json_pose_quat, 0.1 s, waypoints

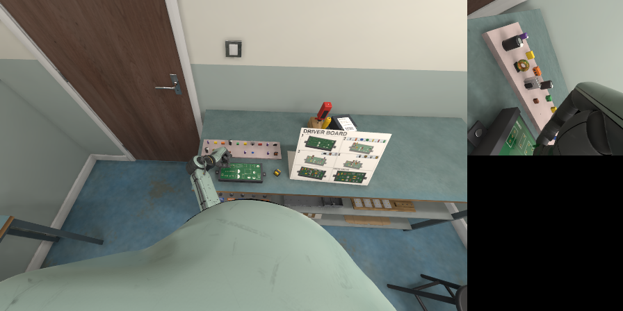R 579 161 69, 12 -56 -82, 99 13 6, 0, tips 20 47 149, 22 66 151, 8 54 76, -14 51 67. Base. Camera 98 16 936, 52 12 -84, 23 -97 0
{"arm": {"position": [0.579, 0.161, 0.069], "rotation": [0.243, 0.634, 0.712, -0.177], "gripper": 0.000, "thumb": [0.020, 0.047, 0.149], "index": [0.022, 0.066, 0.151], "middle": [0.008, 0.054, 0.076], "ring": [-0.014, 0.051, 0.067]}, "base": [0.000, 0.000, 0.000]}

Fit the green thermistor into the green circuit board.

{"arm": {"position": [0.553, 0.165, 0.063], "rotation": [0.240, 0.633, 0.713, -0.180], "thumb": [0.021, 0.056, 0.146], "index": [0.024, 0.057, 0.148]}, "base": [0.000, 0.000, 0.001]}
